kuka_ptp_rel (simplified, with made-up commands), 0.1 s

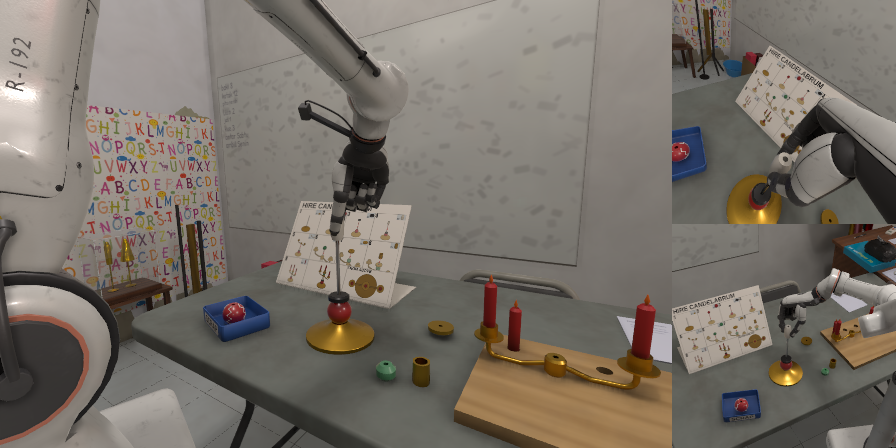R joints -14 6 106 28 56 -64, 548 279 259, -18 21 -96, 70 71 2, 11, tips 23 42 177, 22 85 179, 9 64 89, -14 61 79, -31 59 72. Torso joints 419. Base. Camera 127 -311 378, 57 81 -16, 82 -58 -3

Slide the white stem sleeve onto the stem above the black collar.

PTP_REL {A1 -0.01, A2 0.41, A3 0.99, A4 1.22, A5 -1.22, A6 -0.91}
GRIP(0.0)
